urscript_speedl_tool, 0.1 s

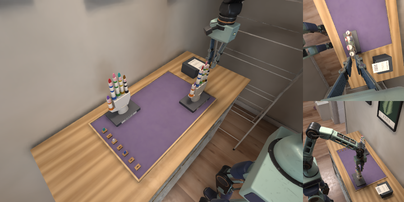R 282 412 604, 0 100 0, -67 0 74, 15. Base. Camera 658, 0 75 66, 100 0 0

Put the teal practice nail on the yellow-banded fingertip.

speedl(in_tool([0.043, 0.003, -0.155, 0.00, 0.00, 0.00]), a=5)
rq_move(227)
set_base([0.000, 0.000, 0.00])
